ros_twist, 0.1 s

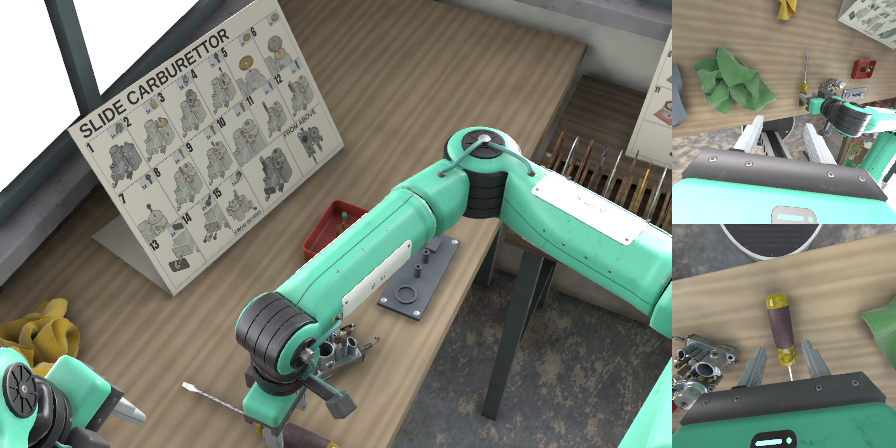R 511 66 54, 0 0 -100, -18 98 0, 52. L 529 285 319, -1 -37 -93, 1 -93 37, 60. Base. Camera 139 433 1053, 40 -51 -76, -79 -61 -1

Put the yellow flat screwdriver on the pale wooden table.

right_twist: {linear: {x: -0.044, y: -0.069, z: 0.179}, angular: {x: 0.00, y: 0.00, z: 0.00}}
right_gripper: {position: 0.052}
left_twist: {linear: {x: 0.000, y: 0.000, z: 0.000}, angular: {x: 0.00, y: 0.00, z: 0.00}}
left_gripper: {position: 0.060}
cmd_vel: {linear: {x: 0.000, y: 0.000}, angular: {z: 0.00}}
